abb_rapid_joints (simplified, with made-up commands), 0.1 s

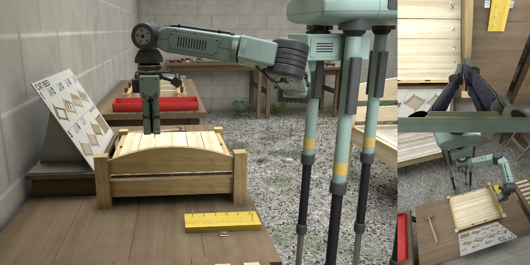R joints -74 108 81 91 -107 -99 -19, 697 236 225, -1 2 -100, 0 100 2, 2. Torso joints 598. Base. Camera 645 1261 489, -7 -96 -26, -100 8 -1
MoveAbsJ [-74.2,107.8,81.4,91.2,-107.0,-98.6,-19.5], v10, fine, tool0;
g_MoveTo 1.6;
Set_torso [598.1];
Set_base [0.0,0.0,0.0];

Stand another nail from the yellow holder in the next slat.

MoveAbsJ [-68.4,107.0,83.8,88.6,-105.1,-96.4,-21.9], v300, fine, tool0;
g_MoveTo 0.0;
